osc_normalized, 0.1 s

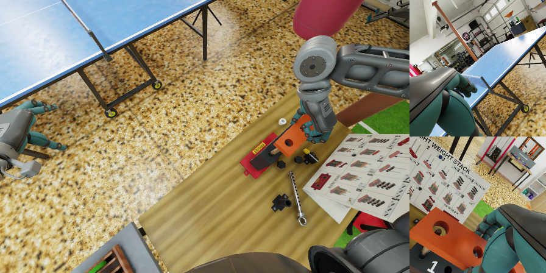R 327 -362 320, 0 2 -100, -90 -43 -1, 49, tips 14 15 124, 23 79 125, 6 80 125, -10 43 56. L 498 342 366, 39 -1 -92, -92 0 -39, 96, tips 15 12 123, 21 -106 124, 4 -106 125, -13 -107 122. Base. Head -15 68. Camera 214 -14 751, 36 -10 -93, -26 -97 0

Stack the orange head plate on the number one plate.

[-0.002, 0.001, -0.017, 0.000, 0.000, 0.000, 0.28, 0.000, 0.000, 0.000, 0.000, 0.000, 0.000, 0.000, 0.000, 0.000, 0.000, 0.000, 0.000, 0.000, 0.000, 0.000, 0.000, 0.000, 0.000, -1.00, 0.000, 0.000, 0.000, 0.000, 0.000, 0.000, 0.000, 0.000, 0.000, 0.000, 0.000, 0.000, 0.000, 0.000, 0.000, 0.000, 0.000]
